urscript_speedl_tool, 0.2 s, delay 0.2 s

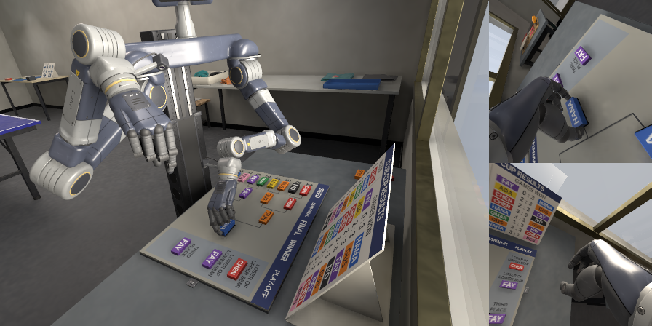R -171 211 451, 0 100 0, 71 0 -70, 17, tips 15 24 124, 15 69 125, 7 43 74, -10 40 66, -22 39 60. L -97 524 647, 18 98 -10, 49 0 87, 38, tips 15 -10 124, 15 -81 125, 6 -44 69, -10 -41 61, -22 -40 55. Base. Camera 546, -3 44 90, 100 7 0

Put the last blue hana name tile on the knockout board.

speedl(in_tool([0.000, 0.000, 0.000, 0.00, 0.00, 0.00]), a=5) # right
rq_move(209) # right
set_thumb([0.000, 0.000, 0.000]) # right
set_index([0.000, 0.000, 0.000]) # right
set_middle([0.000, 0.000, 0.000]) # right
set_ring([0.000, 0.000, 0.000]) # right
set_little([0.000, 0.000, 0.000]) # right
speedl(in_tool([0.002, -0.001, 0.014, 0.00, 0.00, 0.00]), a=5) # left
rq_move(194) # left
set_thumb([0.000, 0.006, 0.000]) # left
set_index([0.000, 0.000, 0.000]) # left
set_middle([0.000, 0.000, 0.000]) # left
set_ring([0.000, 0.000, 0.000]) # left
set_little([0.000, 0.000, 0.000]) # left
set_base([0.000, 0.000, 0.00])
